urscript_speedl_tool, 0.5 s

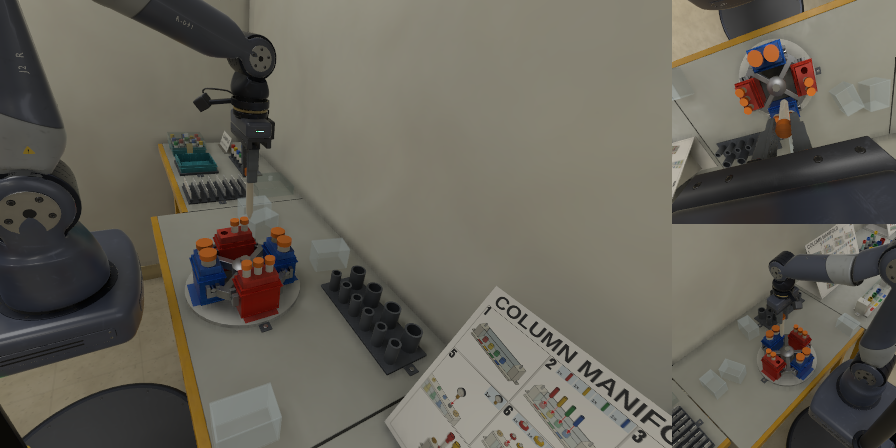R -142 278 642, 0 100 0, -51 0 86, 20. Base. Camera 1363, 7 50 86, 99 -15 0

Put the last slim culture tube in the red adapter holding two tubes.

speedl(in_tool([0.075, 0.120, 0.037, 0.01, 0.00, 0.00]), a=5)
rq_move(222)
set_base([0.000, 0.000, 0.000])
